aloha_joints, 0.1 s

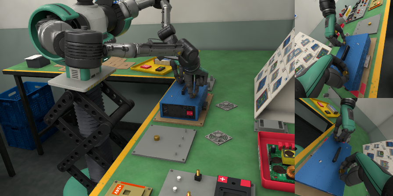R joints 97 41 -102 97 112 -48 -41, 486 -42 91, 0 -1 -100, 9 100 -1, 9, tips 15 35 124, 24 59 125, 6 59 125, -9 40 59, -21 40 53. L joints 122 57 -131 135 53 -40 55, 401 98 89, 1 2 -100, -77 64 0, 9, tips 16 -35 123, 24 -59 125, 6 -59 125, -9 -40 59, -21 -40 53. Torso joints 241. Base. Camera 681 -938 492, -36 84 -41, 93 36 -8
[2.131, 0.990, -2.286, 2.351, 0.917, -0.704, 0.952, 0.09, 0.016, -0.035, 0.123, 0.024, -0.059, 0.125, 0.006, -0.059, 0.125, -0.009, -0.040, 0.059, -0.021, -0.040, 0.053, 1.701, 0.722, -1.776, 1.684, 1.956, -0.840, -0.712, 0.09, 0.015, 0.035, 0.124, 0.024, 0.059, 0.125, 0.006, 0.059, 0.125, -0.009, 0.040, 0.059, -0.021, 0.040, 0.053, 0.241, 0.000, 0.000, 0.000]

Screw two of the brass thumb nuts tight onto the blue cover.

[2.221, 0.968, -2.385, 2.268, 1.275, -0.496, 0.416, 0.00, 0.017, -0.056, 0.115, 0.022, -0.048, 0.121, 0.005, -0.047, 0.120, -0.009, -0.041, 0.058, -0.021, -0.040, 0.053, 1.807, 0.757, -1.909, 1.815, 1.728, -0.665, -0.243, 0.00, 0.018, 0.057, 0.115, 0.022, 0.047, 0.121, 0.006, 0.048, 0.119, -0.010, 0.041, 0.057, -0.021, 0.041, 0.052, 0.242, 0.000, 0.000, 0.000]
